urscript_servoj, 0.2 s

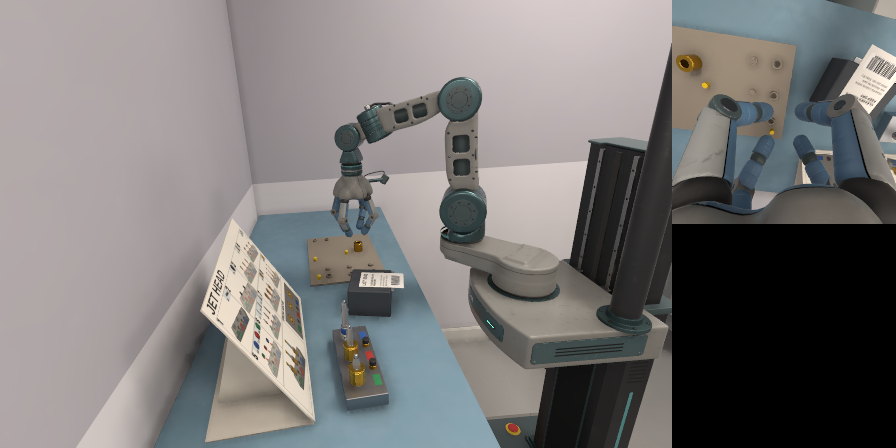R joints 50 -27 -3 117 -2 66 -78, 441 -240 173, 0 1 -100, 56 83 1, 42, tips 0 -30 157, 31 0 157, 0 30 157, -31 0 157. Torso joints 593. Base. Camera 521 764 568, -2 -94 -35, -100 5 -6
servoj([0.8755, -0.4698, -0.0522, 2.0447, -0.0283, 1.1546, -1.3574])
rq_move(188)
set_thumb([0.000, -0.030, 0.157])
set_index([0.031, 0.000, 0.157])
set_middle([0.000, 0.030, 0.157])
set_ring([-0.031, 0.000, 0.157])
set_torso([0.593])
set_base([0.000, 0.000, 0.0000])

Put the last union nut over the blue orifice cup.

servoj([0.9647, -0.4415, 0.0399, 1.9456, -0.0015, 1.1575, -1.5778])
rq_move(187)
set_thumb([0.000, -0.031, 0.157])
set_middle([0.000, 0.031, 0.157])
set_base([0.000, 0.000, -0.0002])
